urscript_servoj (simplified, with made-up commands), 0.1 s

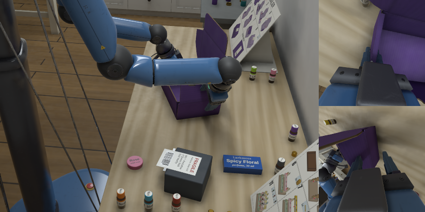R joints 6 14 76 35 -95 -7, 511 -131 116, -2 58 -82, 3 -82 -58, 62. L joints -11 -4 84 -7 -55 16, 492 160 24, 44 2 -90, 4 -100 0, 13. Torso joints 814. Base. Camera 123 -1149 851, 17 79 -58, 98 -20 2
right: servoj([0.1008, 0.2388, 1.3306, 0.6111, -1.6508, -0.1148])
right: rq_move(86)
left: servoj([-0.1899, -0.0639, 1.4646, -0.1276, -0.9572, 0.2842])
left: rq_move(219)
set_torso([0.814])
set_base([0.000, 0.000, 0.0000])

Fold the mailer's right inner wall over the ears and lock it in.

right: servoj([0.0057, 0.2395, 1.2770, 0.6273, -1.5562, -0.0666])
right: rq_move(64)
left: servoj([-0.1926, -0.0718, 1.4479, -0.1406, -0.9058, 0.3052])
left: rq_move(255)
set_base([0.000, 0.000, -0.0001])
